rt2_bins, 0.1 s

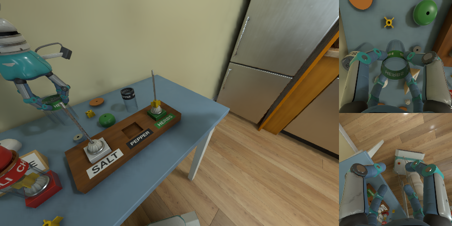R 296 -413 1124, -1 0 -100, -80 59 1, 49, tips 0 -31 123, 32 0 123, 0 31 123, -32 0 123. L 488 247 939, 0 0 -100, -8 -100 0, 41, tips 0 27 123, 27 0 123, 0 -28 123, -27 0 123. Base. Head -13 42. Camera 158 -18 1128, 73 -16 -67, -22 -98 0

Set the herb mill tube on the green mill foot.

0 128 128 128 128 128 128 154 128 128 128 128 128 128 128 128 128 128 128 128 127 114 141 128 128 128 201 128 128 128 128 128 128 128 128 128 128 128 128 128 128 128 128 128
